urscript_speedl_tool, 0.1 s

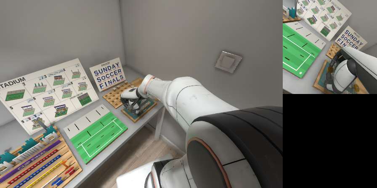R -67 594 467, 0 100 0, -72 0 70, 14, tips 24 42 156, 25 90 157, 9 63 98, -14 59 88, -31 58 80. Camera 637, 0 70 72, 100 0 0

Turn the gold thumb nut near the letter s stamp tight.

speedl(in_tool([0.000, 0.000, 0.000, 0.00, 0.00, 0.00]), a=5)
rq_move(228)
set_thumb([-0.066, 0.017, 0.008])
set_index([0.052, -0.018, 0.009])
set_middle([0.000, 0.000, 0.000])
set_ring([0.000, 0.000, 0.000])
set_little([0.000, 0.000, 0.000])
